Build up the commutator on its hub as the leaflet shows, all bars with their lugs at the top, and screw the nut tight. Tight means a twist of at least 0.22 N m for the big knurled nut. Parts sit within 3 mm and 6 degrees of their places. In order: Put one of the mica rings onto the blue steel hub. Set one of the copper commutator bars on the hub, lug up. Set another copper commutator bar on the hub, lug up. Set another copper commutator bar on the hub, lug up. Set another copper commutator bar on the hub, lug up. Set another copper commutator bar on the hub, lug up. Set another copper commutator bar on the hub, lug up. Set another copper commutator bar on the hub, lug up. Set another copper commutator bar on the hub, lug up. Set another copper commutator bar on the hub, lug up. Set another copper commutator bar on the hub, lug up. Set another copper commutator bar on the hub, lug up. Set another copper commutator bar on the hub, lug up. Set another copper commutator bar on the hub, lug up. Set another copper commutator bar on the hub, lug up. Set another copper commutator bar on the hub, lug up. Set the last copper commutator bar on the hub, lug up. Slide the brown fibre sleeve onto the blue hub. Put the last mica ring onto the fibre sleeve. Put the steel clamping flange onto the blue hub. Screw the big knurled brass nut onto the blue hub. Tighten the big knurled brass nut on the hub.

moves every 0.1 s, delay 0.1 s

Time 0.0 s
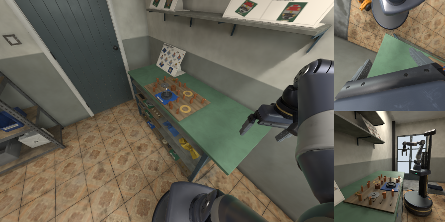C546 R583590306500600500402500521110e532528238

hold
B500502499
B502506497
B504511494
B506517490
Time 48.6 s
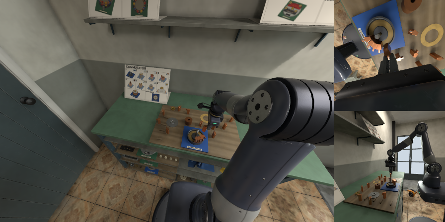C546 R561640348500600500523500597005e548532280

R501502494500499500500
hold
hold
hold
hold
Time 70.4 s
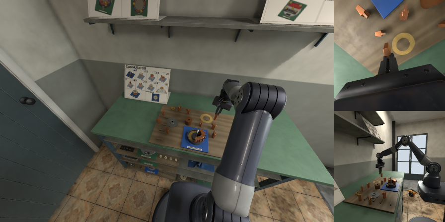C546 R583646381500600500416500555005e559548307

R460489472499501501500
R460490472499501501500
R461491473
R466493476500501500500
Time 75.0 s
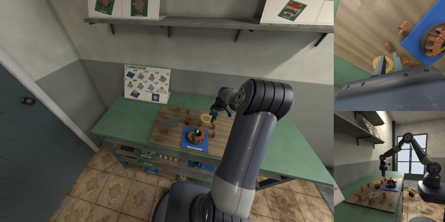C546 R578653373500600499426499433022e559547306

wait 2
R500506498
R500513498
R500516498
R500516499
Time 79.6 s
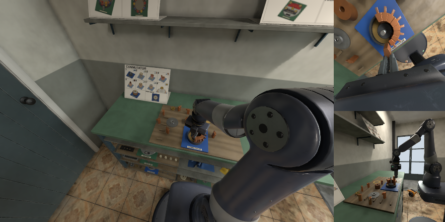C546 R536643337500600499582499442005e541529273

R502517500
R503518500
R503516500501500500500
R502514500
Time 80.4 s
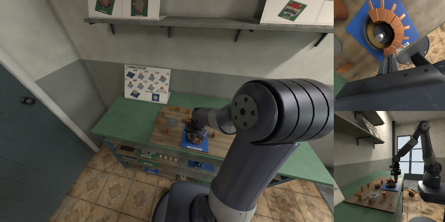C546 R537656337500600500582500442008e541532282

hold
hold
hold
hold
R500488500
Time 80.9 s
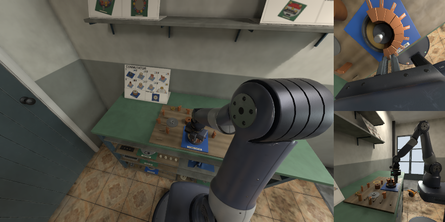C546 R537656337500600500582500442011e541532282

R501475500500500500511
R503468504
R507468511500502500500
R514477524500504500500
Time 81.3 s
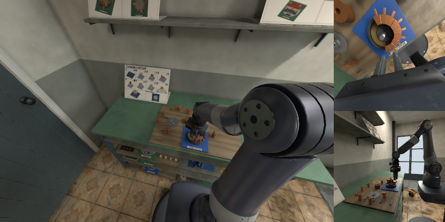C546 R539644339500600500581500441022e541530275

R521488536500505500500
R524498543500505500500
R525502545500505500500
R526505545500506500500
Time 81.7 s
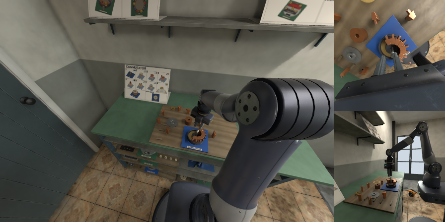C546 R548641357500600500576500435022e544534287

R525509542500506500500
R519517532501504500500
R512524521501502500500
R506521509
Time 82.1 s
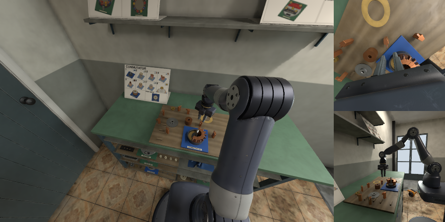C546 R556649372500600499572500431022e548542302

R502514502
R500506499
hold
R500500499500501500500
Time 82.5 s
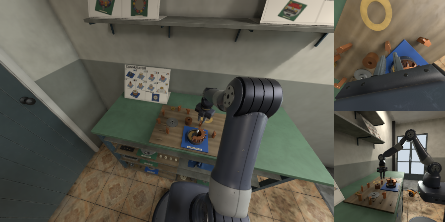C546 R557652372500600500572500430022e549544304

hold
R500499499
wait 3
R500507499500502500500
R499514499500504500500
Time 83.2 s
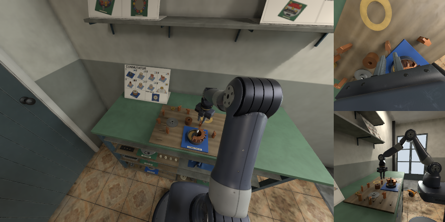C546 R557653372500600500571500430022e549544305

R499516499500503500500
R500515500
R501512499
R501508499
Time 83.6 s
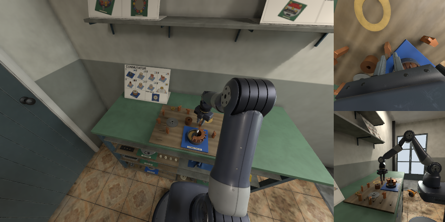C546 R556660372500600499568500427022e549547308

R500503499
hold
R500499499500500500478
hold
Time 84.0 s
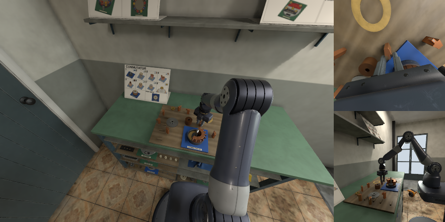C546 R556661372500600499568500427022e549547309

hold
hold
hold
hold
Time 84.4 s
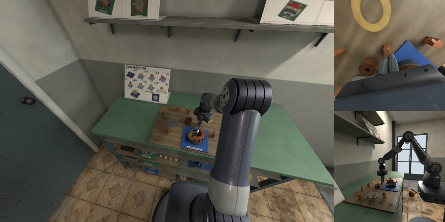C546 R556661372500600499568500427005e549547309

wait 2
R500492499
R499483498
R496470493501501500500
R492460487501503500500
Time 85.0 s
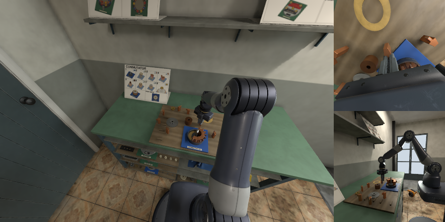C546 R555655371500600500568500427005e548544304

R486457479500504500500
R481461474499504500500
R477466469500505500500
R475469466500505500500
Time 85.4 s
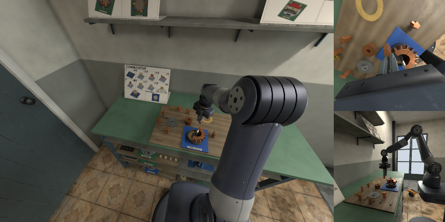C546 R548638361500600500563500422005e544535288

R473473465500506500500
R474479465499506500500
R477493468499505500500
R480507473500504500500
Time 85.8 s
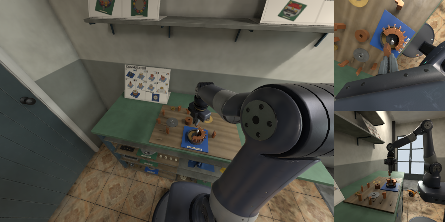C546 R537630346501600500556500417005e541529273

R486521482500503501500
R493527490
R498523496500501500500
R500514499
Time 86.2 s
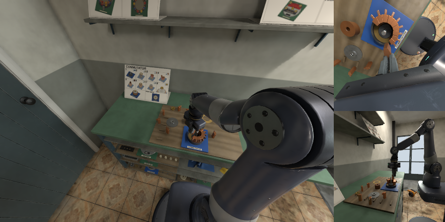C546 R532640341500600500554500416005e540529274

R500506499500500500500
hold
hold
R501499500
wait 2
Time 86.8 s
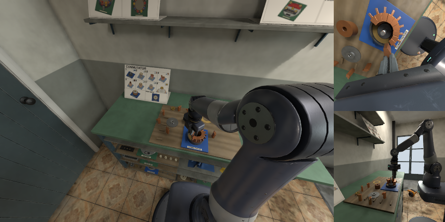C546 R532641341500600500554500416005e540530275

hold
R501502499
R501507499500501501500
R501513499
R502518500500500500500
